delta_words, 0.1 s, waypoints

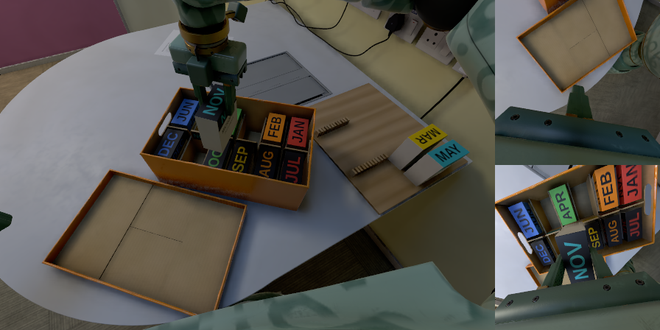R -60 302 333, 0 100 1, 95 0 -32, 45. L -367 318 106, 25 97 -3, 45 -14 -88, 0. Base. Head -11 57. Camera 542, 0 84 54, 100 0 0

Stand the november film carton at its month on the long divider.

R left 74 down 1 near 10 ccw 5 close 3 L right 0 tipaway 0 B500500500 E502500
